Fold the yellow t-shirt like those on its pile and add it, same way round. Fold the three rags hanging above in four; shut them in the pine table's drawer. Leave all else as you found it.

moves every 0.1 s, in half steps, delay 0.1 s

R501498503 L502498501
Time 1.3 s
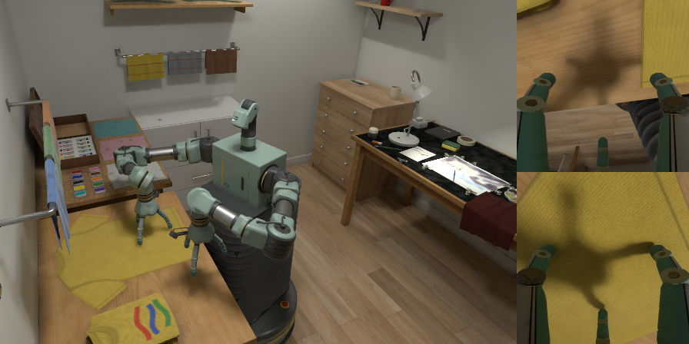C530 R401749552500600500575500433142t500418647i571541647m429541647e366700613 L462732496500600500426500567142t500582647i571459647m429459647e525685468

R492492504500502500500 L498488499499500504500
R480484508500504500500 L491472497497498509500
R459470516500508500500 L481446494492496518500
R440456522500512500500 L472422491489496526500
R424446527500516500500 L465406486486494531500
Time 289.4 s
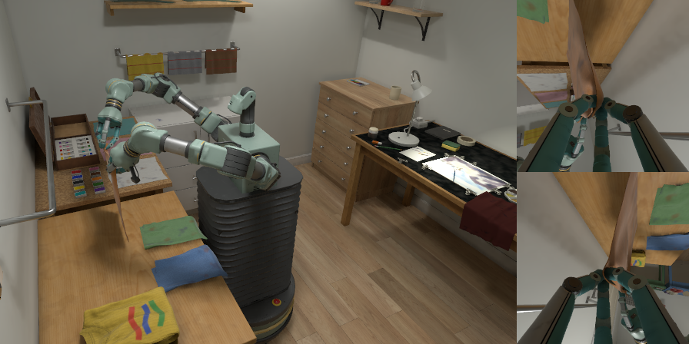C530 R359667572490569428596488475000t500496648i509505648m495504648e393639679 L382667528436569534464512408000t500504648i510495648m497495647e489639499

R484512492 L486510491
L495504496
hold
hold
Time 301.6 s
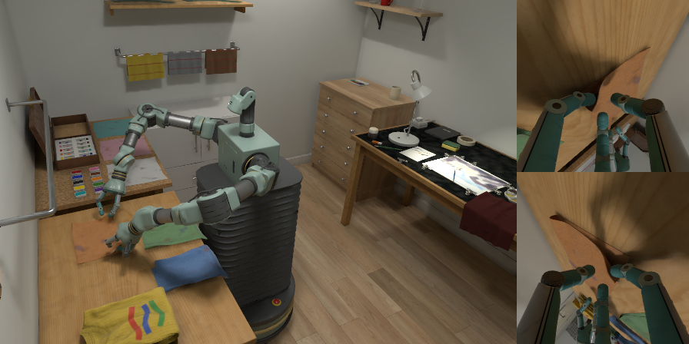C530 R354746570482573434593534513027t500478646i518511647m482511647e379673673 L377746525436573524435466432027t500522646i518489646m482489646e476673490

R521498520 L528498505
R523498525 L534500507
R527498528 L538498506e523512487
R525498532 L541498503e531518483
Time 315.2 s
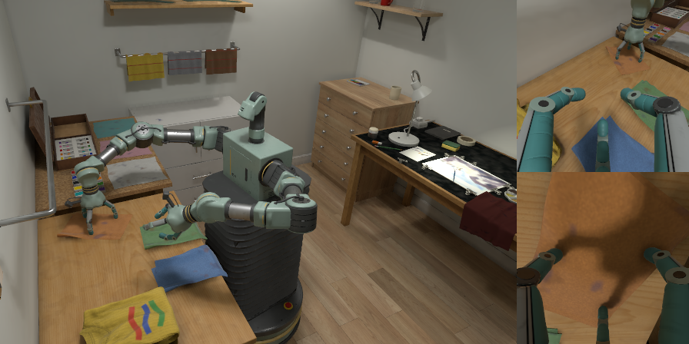C530 R342752567500600500492500600129t500428647i564536646m437537647e384675622 L424703500420555525500458591059t500538646i533481646m468481646e541664472

R492502537500452500500i500501500m501500500
R495502534500452500500t500500501i500501501
R499502527500454500500t500500501
R506502525500456500500t500501500
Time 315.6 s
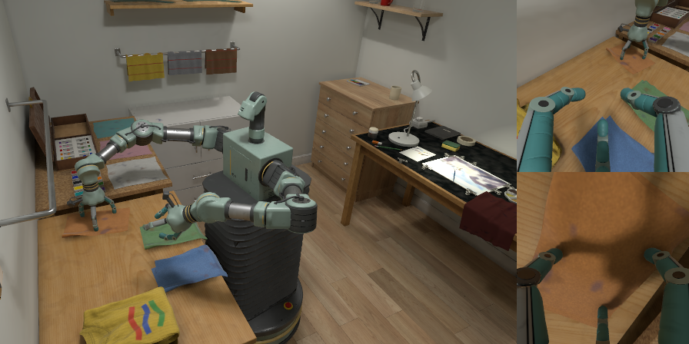C530 R341752572500600500468500595130t500427647i564537647m437536647e383675626 L424703500420555525500458591059t500538646i533481646m468481646e541664472

R520502523500466500500t500501500
R537502527i499499500
R556502533
R573502541
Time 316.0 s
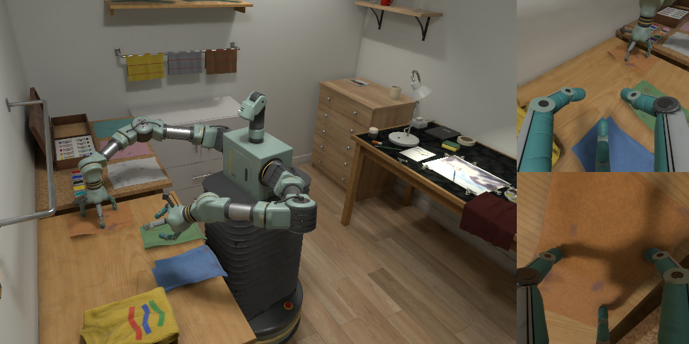C530 R345752575500600500454500589130t500428647i564537647m438537647e382672633 L424703500420555525500458591059t500538646i533481646m468481646e541664472

R582502546i498499500
R587502548t500500499m499500500
R589502548i499499500
R589502548
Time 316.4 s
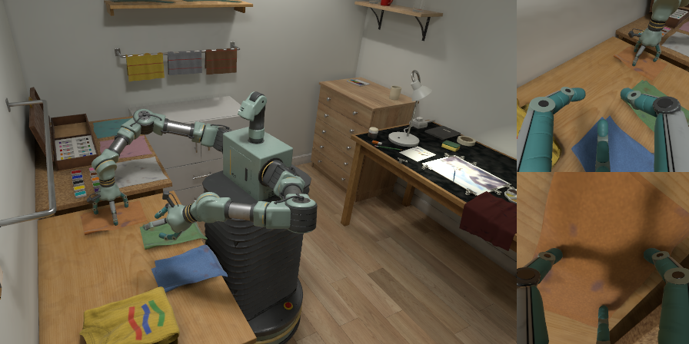C530 R358752582499600500454500589129t500428646i563537647m438537647e382668644 L424703500420555525501458591059t500538646i533481646m468481646e541664472

R589502548
R589502548t500500501i499499500m499499500
R589502548
R589502548t500500501
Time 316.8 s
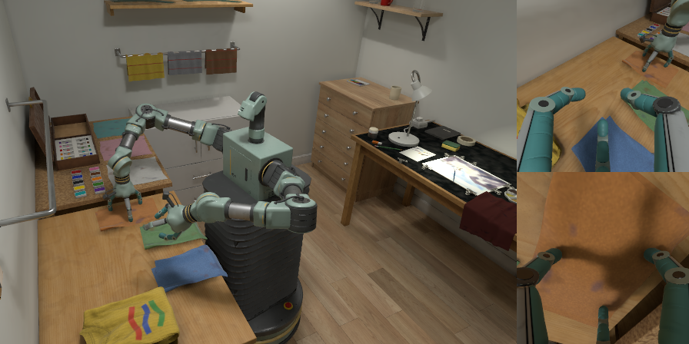C530 R371752589499600500454500589130t500427647i563536646m437537647e383665653 L424703500420555525500458591059t500538646i533481646m468481646e541664472

R589502548
R589502548m499499500
R589502548
R587502548
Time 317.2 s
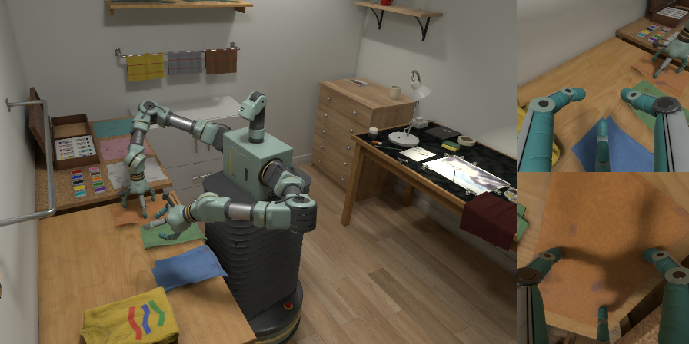C530 R385752595500600500454500589130t500427647i563536646m437537647e384665660 L424703500420555525500458591059t500538646i533481646m468481646e541664472

R582502544m499499500
R574502539i499500501
R559502532
R544502525t500501500
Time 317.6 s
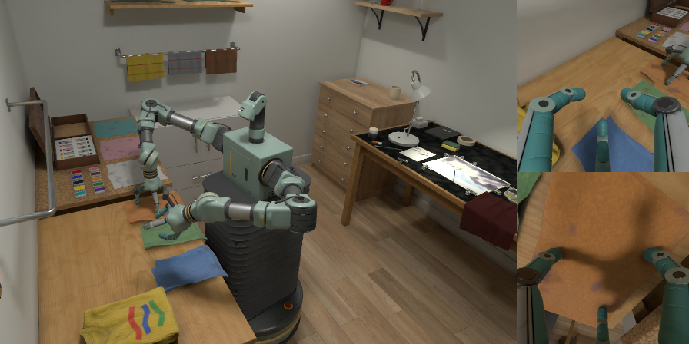C530 R396752601500600500454500589130t500427647i564536647m437536647e385665665 L424703500420555525500458591059t500538646i533481646m468481646e541664472

R529502516
R516502509
hold
hold
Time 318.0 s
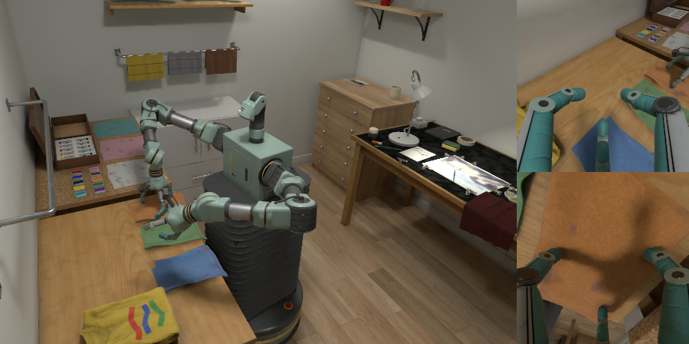C530 R399752603500600500454500589130t500427647i564537647m437536647e385665666 L424703500420555525500458591059t500538646i533481646m468481646e541664472

Rm499500500
hold
R503498503
R503482503e501500504
R503464503i498500500e503498511
R501446503m500500499e506492513
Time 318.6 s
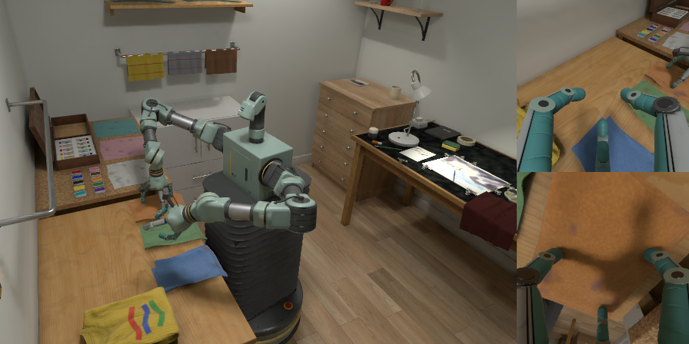C530 R400750603500600500454500589130t500427647i562536647m436536647e385665667 L424703500420555525500458591059t500538646i533481646m468481646e541664472

R501438503i500500499m501500500
R501434503i501500500
R502436501
R502454501i501500500
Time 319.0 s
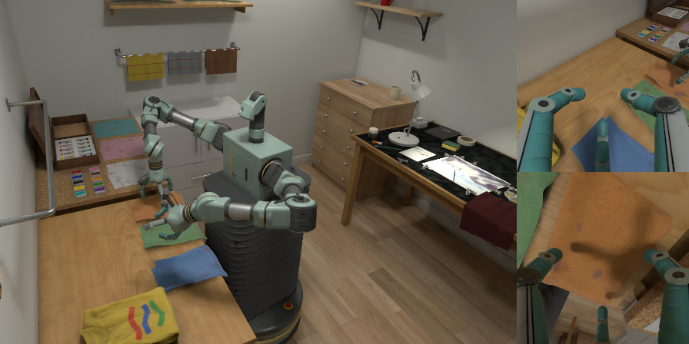C530 R400741603500600500454500589129t500428647i563537647m437536646e387661670 L424703500420555525500458591059t500538646i533481646m468481646e541664472

R502472501t500499500
hold
hold
hold
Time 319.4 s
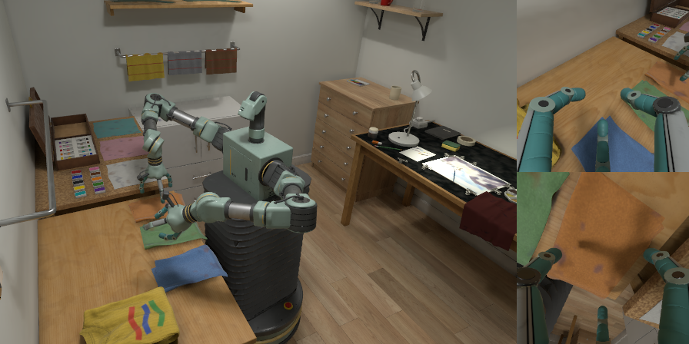C530 R400737603500600500454500589130t500427647i563536647m437536647e388660670 L424703500420555525500458591059t500538646i533481646m468481646e541664472

hold
hold
hold
R500498500
hold
hold
R500498500
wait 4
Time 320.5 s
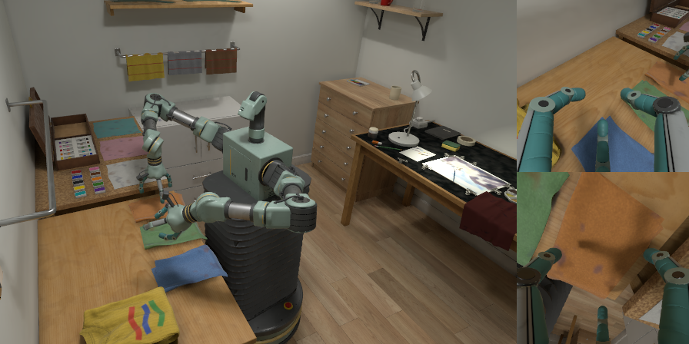C530 R399737603500600500454500589130t500427647i563536647m437536647e388660670 L424703500420555525500458591059t500538646i533481646m468481646e541664472

B496503499
B490507498
B483512496
B476517494
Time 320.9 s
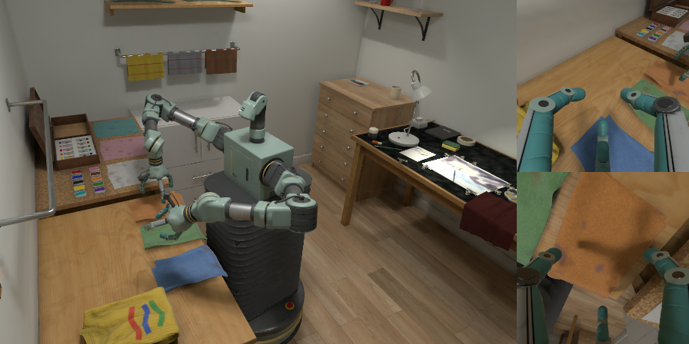C530 R403738604500600500455500589130t500427647i563536647m437536647e392660671 L427704501421555526501458591059t500538646i533481646m468481646e544664472

B469522492
B463526491
B458530489
B453534488
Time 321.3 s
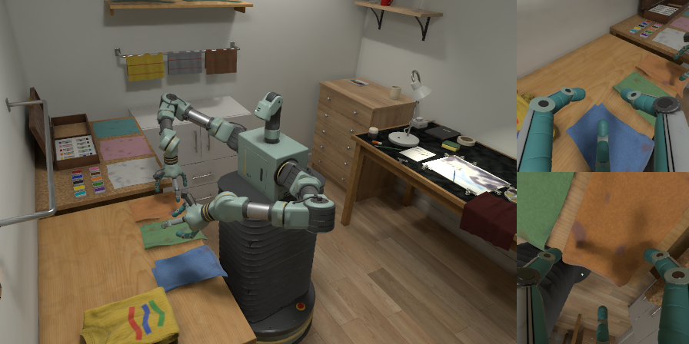C530 R421737607500600500457500590130t500427647i563536647m437536647e412660674 L443703504421555528503458591059t500538646i533481646m468481646e559664472

B449537487
R504498499 B445539486
B442541485
B441543485
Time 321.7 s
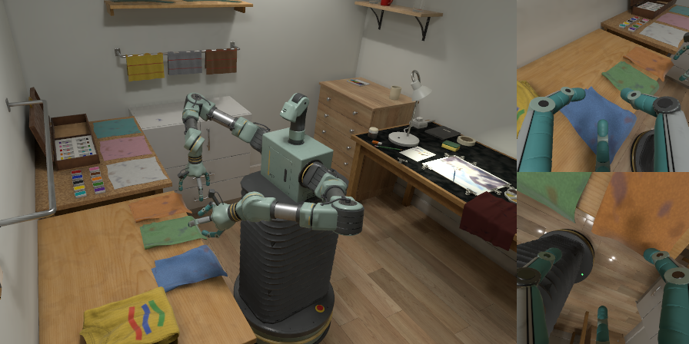C530 R449738611500600500461500592130t500427647i563536647m437536647e442660679 L467703507422555531507458591059t500538646i533481646m468481646e581664471

B440543485
B440543485
B441542485
B443541486
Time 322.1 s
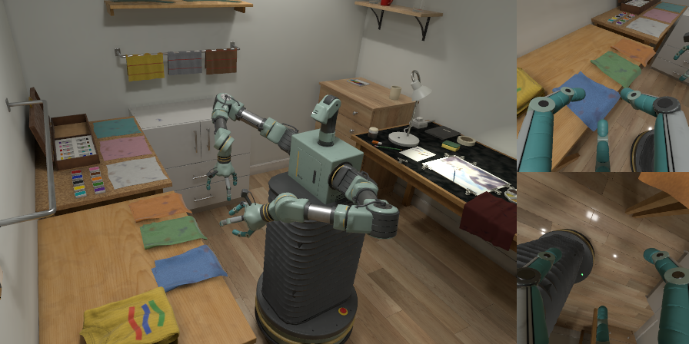C530 R484737614500600500465500594130t500427647i563536647m437536647e476660682 L496703510424555535512458590059t500538646i533481646m468481646e605664468

B446539486
B449537487
B454534488
B458530490
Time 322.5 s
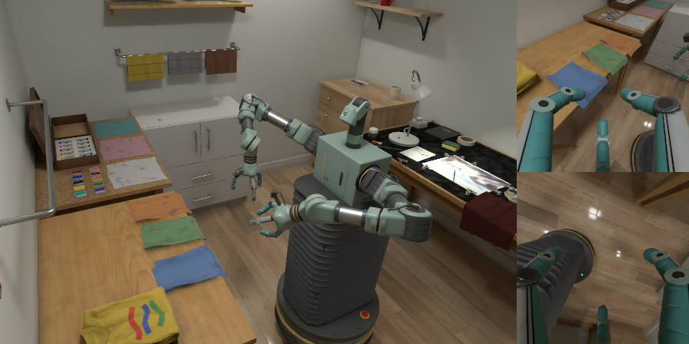C530 R507737615500600500468500595130t500427647i563536647m437536647e505660683 L516703510425554537514458590059t500538646i533481646m468481646e626664465

B464525491
B470521492
B477517494
B484512496
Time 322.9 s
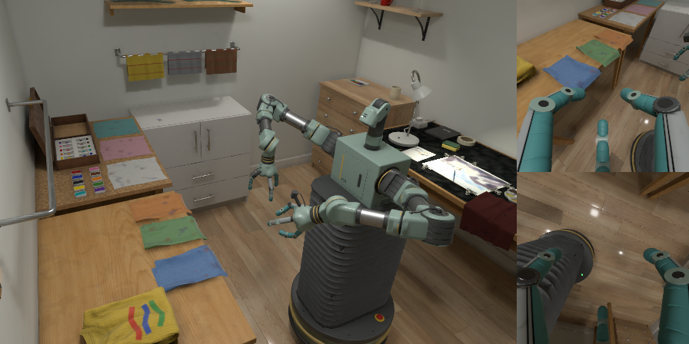C530 R523737616500600500471500596130t500427647i563536647m437536647e523660684 L530703511426554539517458589059t500538646i533481646m468481646e638664463

B491506498
hold
hold
hold
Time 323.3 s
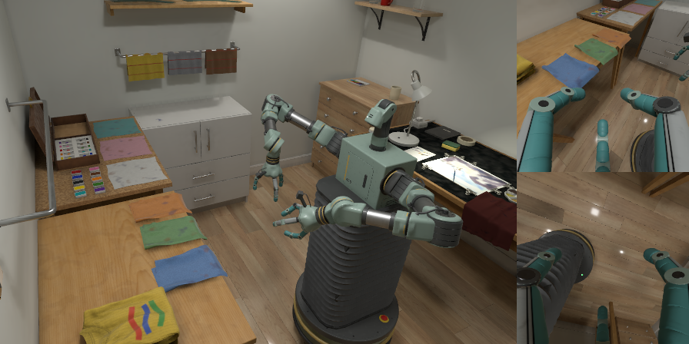C530 R525738616500600500471500596130t500427647i563536647m437536647e526660684 L532703510426555539517458589059t500538646i533481646m468481646e641664462

hold
hold
hold
hold
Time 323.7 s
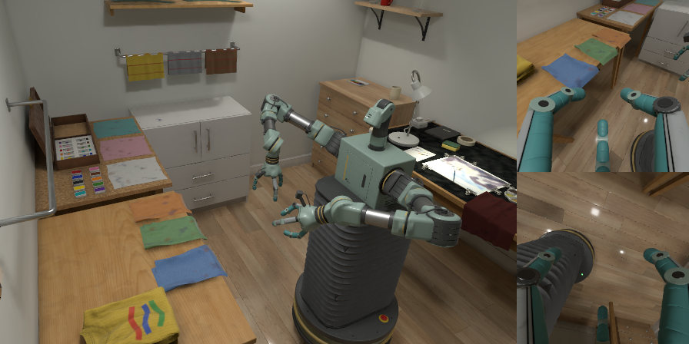C530 R526737616500600500471500596130t500427647i563536647m437536647e526660684 L532703511426555539517458589059t500538646i533481646m468481646e641664462

hold
hold
R502506501e499508497 L501504503e496508501
R502518501e499522497 L504518501e496522501
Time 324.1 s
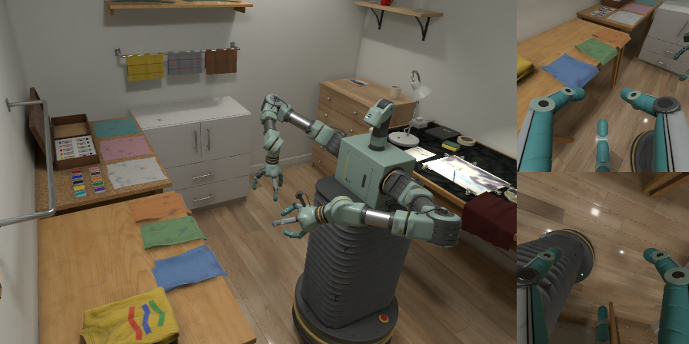C530 R526738616500600500471500596130t500427647i563536647m437536647e526660684 L532703511426555539517458589059t500538646i533481646m468481646e641664462

R502538501e499540497 L504538501e496540501
R502554501e497556497 L502556501e496556499
R502566501e495564496 L501566503e494564498
R502564501e497564497 L501564503e494564498
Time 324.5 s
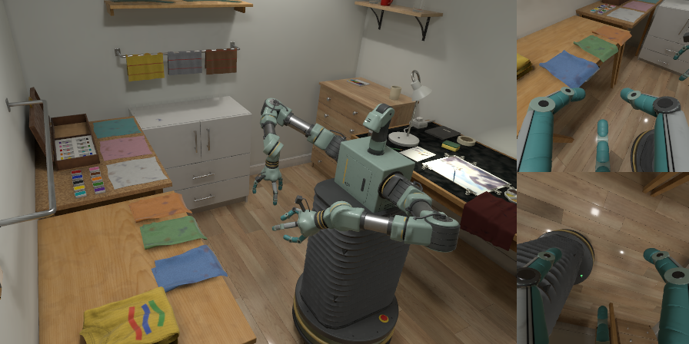C530 R526745616500600500471500596130t500427647i563536647m437536647e526667684 L532711511426555539517458589059t500538646i533481646m468481646e641672462

R502560501e497562497 L501558503e496562499
R501556503e499560497 L502554501e496560501
R501556503e499560497 L502554501e496560501
R502556501e499560497 L502556501e496560501
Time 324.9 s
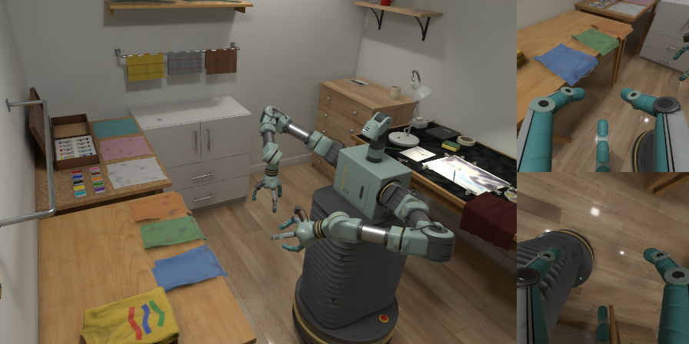C530 R526755616500600500471500596130t500427647i563536647m437536647e526677684 L532721511426555539517458589059t500538646i533481646m468481646e641681462

R502550501e501556498 L502550501e497558501
R502538501e503546499 L501538503e497550501
hold
hold
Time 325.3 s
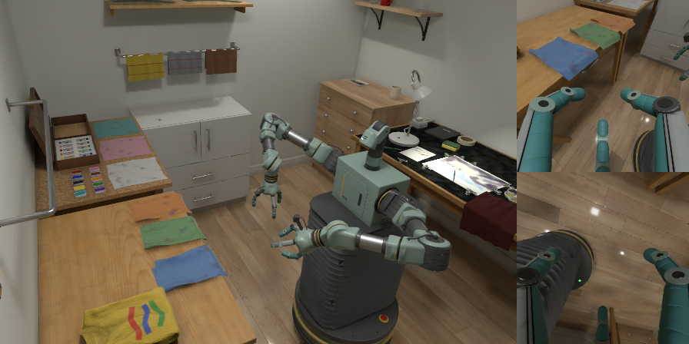C530 R526762616500600500471500596130t500427647i563536647m437536647e526684684 L532728511426555539517458589059t500538646i533481646m468481646e641689462

hold
hold
hold
R494498494495498503500t500507500i494497500m506497500
R485496487489494507500t500512500i490494500m511494500
